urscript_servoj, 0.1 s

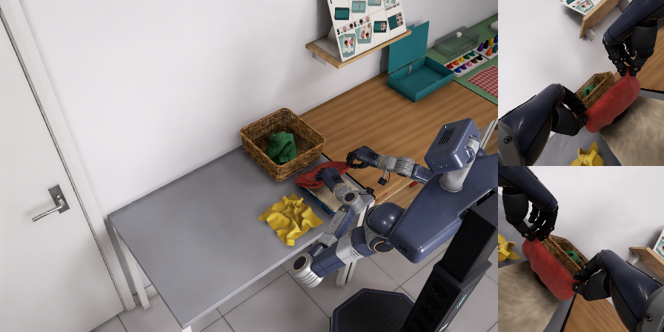R joints 72 31 -100 127 -1 -51 28, 484 -92 958, 57 13 -81, 75 31 58, 2, tips 17 36 125, 22 53 126, 4 54 127, -13 47 122, -28 49 110. L joints 51 46 -102 125 -16 -66 58, 480 52 957, 58 -10 -81, -76 27 -59, 1, tips 16 -42 122, 21 -58 125, 4 -58 125, -12 -53 122, -27 -55 109. Torso joints 549. Base. Camera -364 1055 2389, 55 -40 -73, -59 -81 0
servoj([1.2576, 0.5483, -1.7425, 2.2087, -0.0162, -0.8887, 0.4969]) # right
rq_move(249) # right
set_thumb([0.017, 0.036, 0.125]) # right
set_index([0.022, 0.053, 0.126]) # right
set_middle([0.004, 0.054, 0.127]) # right
set_ring([-0.013, 0.047, 0.122]) # right
set_little([-0.028, 0.049, 0.110]) # right
servoj([0.8958, 0.7955, -1.7793, 2.1813, -0.2757, -1.1461, 1.0059]) # left
rq_move(252) # left
set_thumb([0.016, -0.042, 0.122]) # left
set_index([0.021, -0.058, 0.125]) # left
set_middle([0.004, -0.058, 0.125]) # left
set_ring([-0.012, -0.053, 0.122]) # left
set_little([-0.027, -0.055, 0.109]) # left
set_torso([0.549])
set_base([0.000, 0.000, 0.0000])

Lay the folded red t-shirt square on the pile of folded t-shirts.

servoj([1.4059, 0.5303, -1.9118, 2.2285, -0.0980, -0.8287, 0.5166]) # right
rq_move(255) # right
set_thumb([0.017, 0.057, 0.117]) # right
set_index([0.020, 0.040, 0.122]) # right
set_middle([0.004, 0.046, 0.124]) # right
set_little([-0.027, 0.049, 0.110]) # right
servoj([0.9572, 0.7606, -1.8848, 2.1960, -0.3808, -1.1298, 1.0406]) # left
rq_move(255) # left
set_thumb([0.017, -0.051, 0.118]) # left
set_index([0.020, -0.051, 0.123]) # left
set_middle([0.004, -0.054, 0.123]) # left
set_base([0.000, 0.000, 0.0001])
